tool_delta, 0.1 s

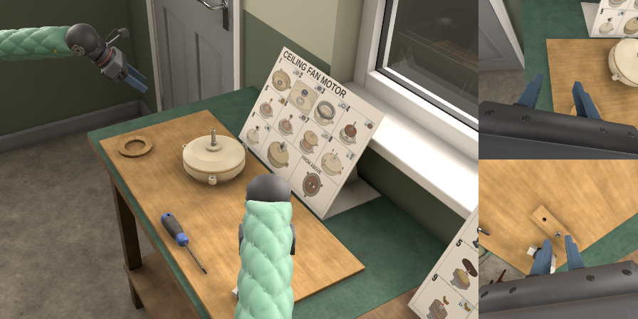R 53 878 788, 0 100 0, 100 0 0, 23. L -287 777 1424, 68 72 15, 22 0 -98, 50. Base. Camera 936, 0 60 80, 100 0 0

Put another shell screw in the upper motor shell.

R500501516 L500500500 B500500500
